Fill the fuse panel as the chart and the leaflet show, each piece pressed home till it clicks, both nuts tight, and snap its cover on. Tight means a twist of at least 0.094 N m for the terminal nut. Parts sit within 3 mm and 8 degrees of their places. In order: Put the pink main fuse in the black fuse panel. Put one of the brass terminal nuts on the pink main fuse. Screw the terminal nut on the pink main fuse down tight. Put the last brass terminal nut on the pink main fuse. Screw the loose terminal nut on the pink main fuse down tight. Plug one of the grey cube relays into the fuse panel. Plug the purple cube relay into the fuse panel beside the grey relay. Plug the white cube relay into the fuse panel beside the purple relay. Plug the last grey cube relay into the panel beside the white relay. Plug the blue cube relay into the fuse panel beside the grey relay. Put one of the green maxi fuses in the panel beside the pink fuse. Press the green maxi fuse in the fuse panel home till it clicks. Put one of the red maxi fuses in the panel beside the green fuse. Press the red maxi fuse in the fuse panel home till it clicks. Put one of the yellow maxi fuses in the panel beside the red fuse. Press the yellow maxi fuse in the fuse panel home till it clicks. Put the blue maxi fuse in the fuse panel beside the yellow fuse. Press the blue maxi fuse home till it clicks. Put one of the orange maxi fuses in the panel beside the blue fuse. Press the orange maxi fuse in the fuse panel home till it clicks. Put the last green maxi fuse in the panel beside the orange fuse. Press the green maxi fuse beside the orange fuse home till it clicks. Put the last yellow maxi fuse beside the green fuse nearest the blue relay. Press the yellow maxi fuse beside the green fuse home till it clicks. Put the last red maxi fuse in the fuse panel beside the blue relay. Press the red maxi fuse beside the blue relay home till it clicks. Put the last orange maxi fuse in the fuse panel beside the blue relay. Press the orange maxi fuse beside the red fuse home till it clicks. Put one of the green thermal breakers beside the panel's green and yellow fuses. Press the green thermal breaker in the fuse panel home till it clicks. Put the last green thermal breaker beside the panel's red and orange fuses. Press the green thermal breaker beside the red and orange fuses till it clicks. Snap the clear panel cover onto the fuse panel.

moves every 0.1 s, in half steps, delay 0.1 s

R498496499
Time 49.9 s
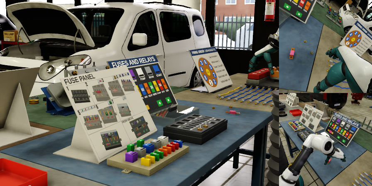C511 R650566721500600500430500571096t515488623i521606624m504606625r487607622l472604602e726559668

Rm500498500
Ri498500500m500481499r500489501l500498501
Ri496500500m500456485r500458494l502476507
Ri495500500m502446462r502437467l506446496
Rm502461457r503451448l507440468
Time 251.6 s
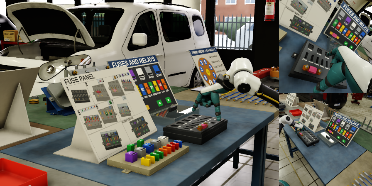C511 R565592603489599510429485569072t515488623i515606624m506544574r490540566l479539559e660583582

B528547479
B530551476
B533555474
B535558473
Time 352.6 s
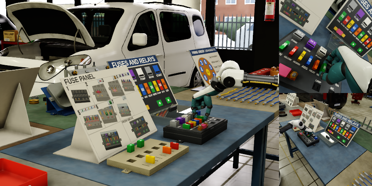C511 R564602629499600502417498555013t515527624i516566625m506545563r490543556l478542551e658557580

hold
hold
hold
R501502498t501509498i500491498
R501498498500500500500t500501500i500500501
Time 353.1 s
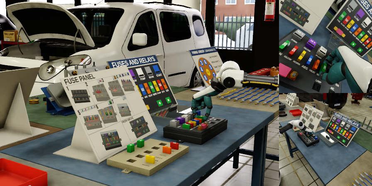C511 R564602629499600502417498555013t515527624i516566625m506545563r490543556l478542551e658557580

R501496498t500498500i500502500
R501494498t501496500i501504500
R501482498t500493500i500506499m500499503r500499502l500499501
R501470496m500499507r500496504l501498505
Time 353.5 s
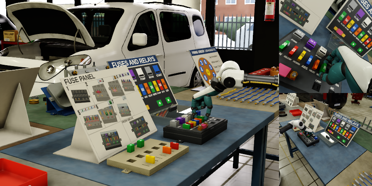C511 R564602629499600502417498555018t516524624i516569626m506545563r490543556l478542551e659556581

R503466495t500497500m500498507r500499505l500499504
R505472494499500498500m500500506r500499503l501498504
R510480493493500490500m500500505r500501504l501499504
R516484489486498481500l501500504
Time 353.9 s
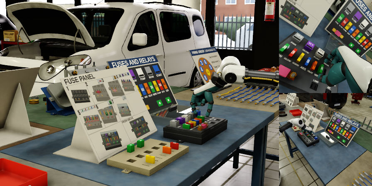C511 R565596628500600501417499555024t515520624i515574625m506543571r490541561l478539556e659553583

R521490486483496476500r500501503
R521494486483496476500r500500502
R514504490489498484500l500500501
R507512494r500499501
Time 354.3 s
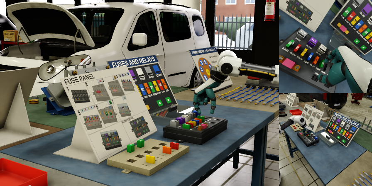C511 R569595626515598490417518553024t515519624i515574625m506543574r490541565l479539559e654553582

R503520497499500498500m500500501r500499501
R503524497
R503530497i499502501
R505534496
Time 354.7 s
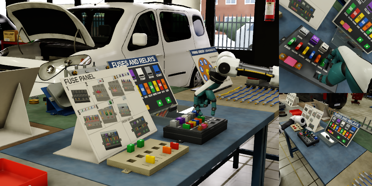C511 R569597625516598490417519552022t515519624i516570624m506543574r490540566l479539560e653554581

R505532496i499507502
R507524496i499508502
R507502496i499509502
R507480496i499510503
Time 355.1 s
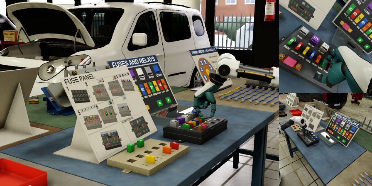C511 R569598626514599491417517552021t515519624i516569624m506543574r490540566l479539560e653554581

R505476496i499510502
Ri500504500
Ri500497499
Ri500495499
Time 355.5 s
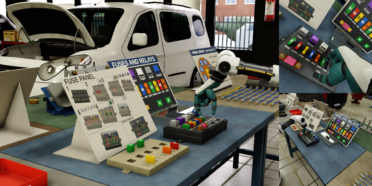C511 R570596626517598489417520552026t515519624i515579626m506543575r490540566l479539560e654553582

hold
hold
R487490477
R473484452501500502500
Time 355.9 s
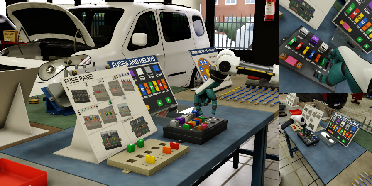C511 R569595625517598489417520552024t515519624i515575626m506543575r490540566l479539560e653553581

R459484424503500503500
R451490410504500505500
R446496401504500505500
R446498401504500507500
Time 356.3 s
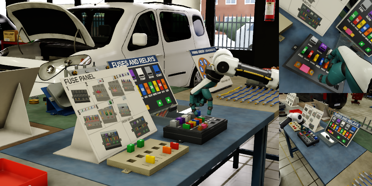C511 R560594610514599491417517553024t515519624i515575626m506543575r490540566l479539560e647562573

R446498401504500507500
R447496403504500507500
R444496402504500507500
R446498401506500507500
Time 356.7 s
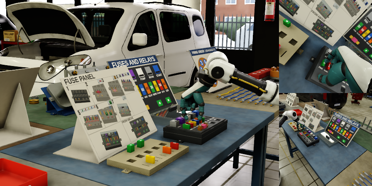C511 R550594593510599493416512553024t515519624i515575626m506543575r490540566l479539560e639570561

R446498401504500505500
R446498401504500505500
R446496401504500507500
R446496401506498507500
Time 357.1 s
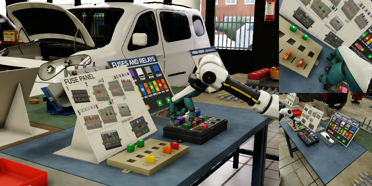C511 R537594571505600497416506554024t515519624i515575626m506543575r490540566l479539560e625576536

R447496403504500507500
R446496401504500507500
R446498401
R446498401
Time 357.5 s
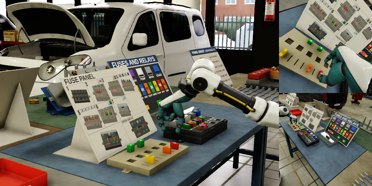C511 R526594551500600500416500554024t515519624i515575626m506543575r490540566l479539560e617574517

R447502403
R448508407
R460528426
R473546450
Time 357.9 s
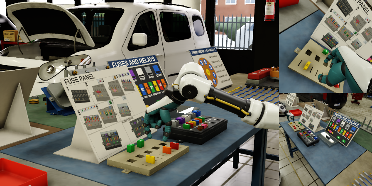C511 R514595532500600500415500553024t515519624i515575626m506543574r490540566l479539560e610568505

R488554472
R497544490
R503526497
R504508499
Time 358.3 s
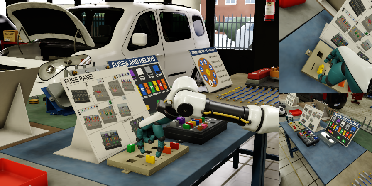C511 R512606527500600500415500553024t515519624i515575626m506543575r490540566l479539560e611569503

hold
hold
R502504499t499505500i500494500
R502508499
R502506499t500505500i500494500
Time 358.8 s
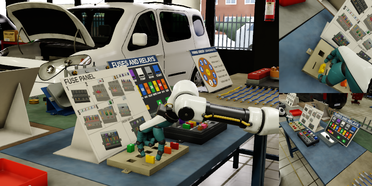C511 R512607527500600500415500553020t515522625i515572626m506543574r490540566l479539560e611569504

Rt500504500i500494500
Rt500504500i500494500
Rt500501500i500498500
Rt500506498i501493498m500500499l500500499
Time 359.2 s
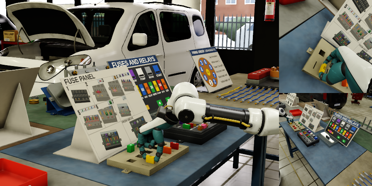C511 R512608527500600500415500553015t515525625i515567626m506543574r490540566l479539560e611569504

R503494497t501513497i502486496m500500497r500500497l500500497
R503474497t502518495i503482494l501500497
R504448499m500500497r500500497
R506424507t502518495i503482494m500500497r500500497l501501498
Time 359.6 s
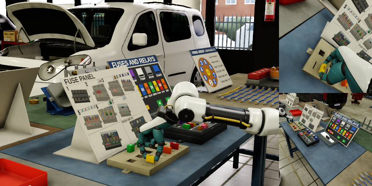C511 R512605527500600500416500554013t515527624i515565625m506543572r490540563l479539557e611569503

R514418521m500500497l500500498
R530436552m500500497r500500497l500500498
R545460583m500500497r500500497l500500498
R554484599
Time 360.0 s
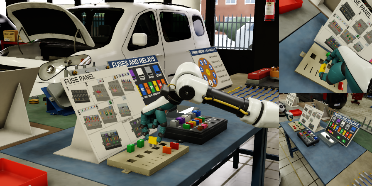C511 R516592535500600500416500554013t515527624i515565625m507544568r490540560l479540554e612570509

R555492601m500500497r500501498l500501498
R556496600
R556496600
R556496598i502483495m500501498r499501499l500501499
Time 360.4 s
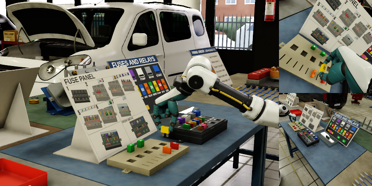C511 R525591553500600500415500553013t515527624i515565625m507544565r490541558l479541552e617574522

R554496599
R554496599
R556496598m500501499r500501499
R556494598
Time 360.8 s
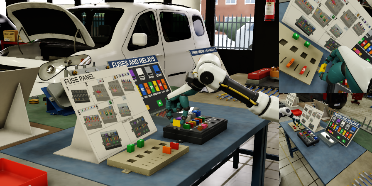C511 R538591577500600500415500553013t515527624i515566625m507545563r490542557l478542551e630575547

R556494598
R555494601
R555496601
R555496601
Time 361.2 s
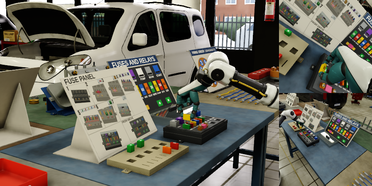C511 R547591595500600500415500553013t515527624i515566625m507545562r490542556l478542551e641570562

R556496598
R556496598
R553496597
R550502594
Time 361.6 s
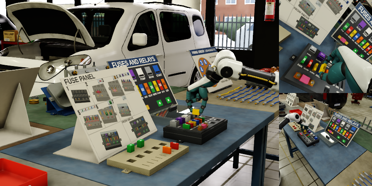C511 R558591616500600500415500553013t515527624i515566625m507545562r490542556l478542551e655558579

R546512585
R533528557
R519538528
R506528507
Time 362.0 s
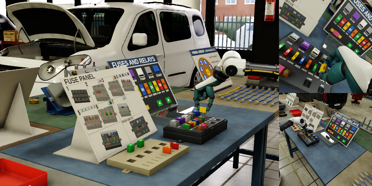C511 R568595633500600500415500553013t515527624i515566625m507545562r490542556l478542551e661550585

hold
hold
hold
hold
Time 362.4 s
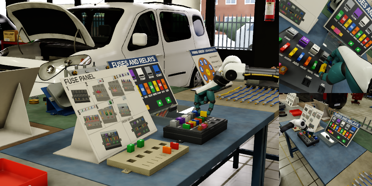C511 R568598634500600500415500553013t515527624i515566625m507545562r490542556l478542551e661550584

R499498498502500499500
R499500498
R499502496502498499500
R501506498
R501510498
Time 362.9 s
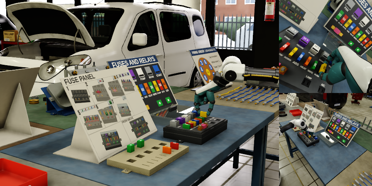C511 R568599634501600501415500553013t515527624i515566625m507545562r490542556l478542551e660552584

R501512498
R501512498
R501514498
R501516498
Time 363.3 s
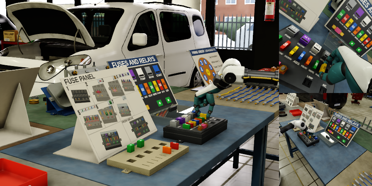C511 R568601634500600501415500553013t515527624i515565625m507545562r490542556l478542551e660553583

R501516498
hold
hold
hold
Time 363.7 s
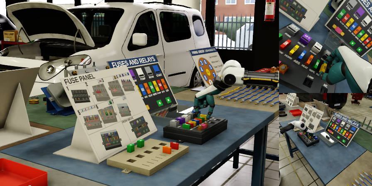C511 R568602634500600502415499552013t515527624i515566625m507545562r490542556l478542551e659554582

R501504498t500509498i501491498
R501498498500500500500t500501500i500500501
R501496498t500498500i500502500
R501494498t500496500i500504500
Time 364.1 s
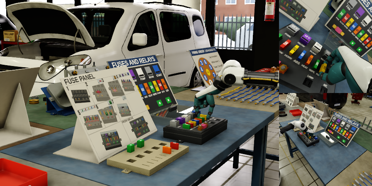C511 R568602634500600502415499552015t515526624i515567626m507545562r490542556l478542551e660553583

R501484498t500493500i500507499m500500502r500499502l500499501
R501470496t500494500m500499506r500497503l500499504
R503466495t500497500r500499506l500499503
R505470494499500498500m500500506r500499504l501499505
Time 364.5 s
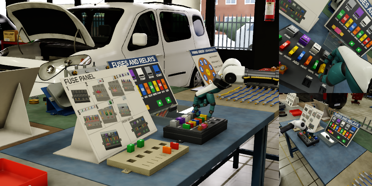C511 R568599634500600501415499552025t515519624i515574625m507544566r490540559l478540554e661551584

R512480490493502492500m500500506
R518486489487502483500m500499505r500500502l501499504
R521490486485502477500r500500502l500500502
R520494484483500478500r500500502
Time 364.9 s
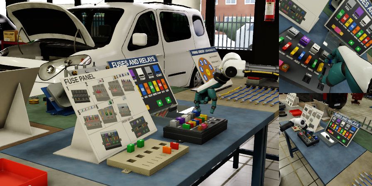C511 R570595633508600496416509553025t515519624i515574625m507544573r490540563l479539558e659549585

R515502487489500484500r500500502l500500501
R508514493r500500502
R503522497
R503524497
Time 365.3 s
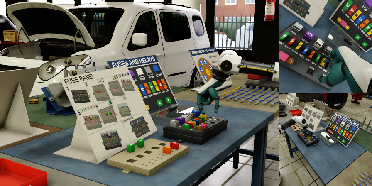C511 R573597631516598490417519552024t515519624i515573625m507543574r490540566l479539560e656550584

R503530497
R504534499
R503532497i500505502
R507524496i500507502
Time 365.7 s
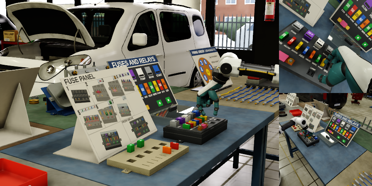C511 R572598631515598491417517552022t515519624i515569624m507543574r490540566l479539560e655552583

R508502493i499509503
R508480493i499510503
R505478496i499509502
R501482498i500504500
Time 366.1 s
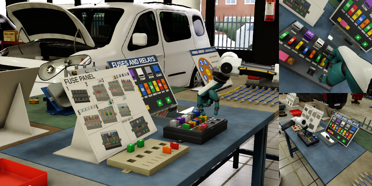C511 R573597631516598490417519552026t515519624i515577627m507543574r490540566l479539560e656550584

Ri500497499
Ri500495499
hold
hold
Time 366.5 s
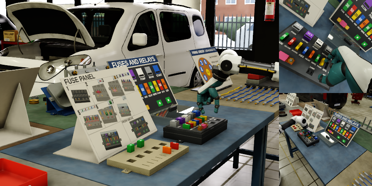C511 R573595631517598490417520552025t515519624i515575626m507543574r490540566l479539560e656550584

R488490474
R474484447501500502500
R459486423504500505500
R452492408507500508500
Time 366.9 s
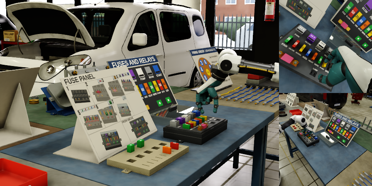C511 R569594625516598490417519553024t515519624i515574626m507543574r490540566l479539560e655553582

R447496399505500509500
R445496399505500509500
R443496398505500509500
R445498397507500508500
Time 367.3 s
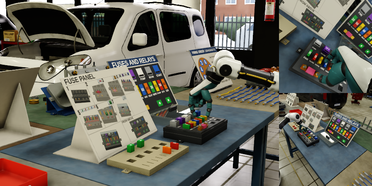C511 R558594605509599494416511553024t515519624i515574626m507543574r490540566l479539560e648565571

R447498399507500508500
R447498399507500510500
R447496399505500509500
R446498401504498507500
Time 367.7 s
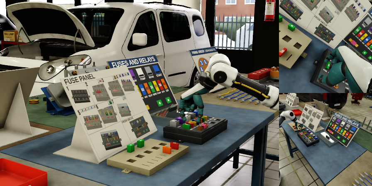C511 R547594585503600498416503554024t515519624i515574626m507543574r490540566l479539560e637576552

R446502401504498505500
R449510404
R458528421
R471546444
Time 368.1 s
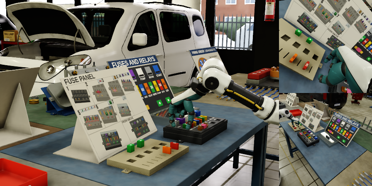C511 R536595565500600500415500553024t515519624i515574626m507543574r490540566l479539560e627579532

R488554472
R497546490
R501528498
hold
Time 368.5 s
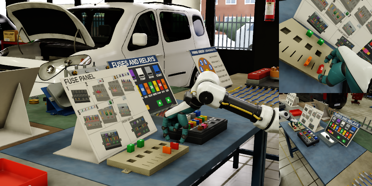C511 R533606560500600500415500553024t515519624i515574626m507543574r490540566l479539560e628581527

hold
hold
R502502499t500504500i500494500
R502508499500502500500
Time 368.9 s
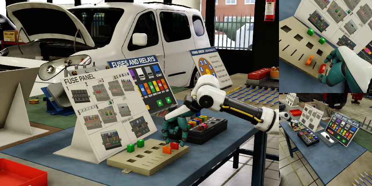C511 R533607560500600500415500553023t515520624i515573626m507543574r490540566l479539560e628581527

Rt500504500i500493500
R501500498t500504500i500493500
Rt500504500i501493500
Rt500504500i500498499
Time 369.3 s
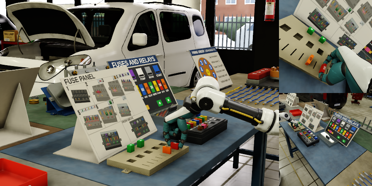C511 R533608560500600500416500554015t515525625i515566626m507543574r490540566l479539560e628581527

Rt500503499i501493498
R501494498t501509498i502487497m500500498r500501498l500500498
R501476498t501516496i503481495m500500497r500500497l501500497
R504452499t501517496i503481494m500500497r500500497
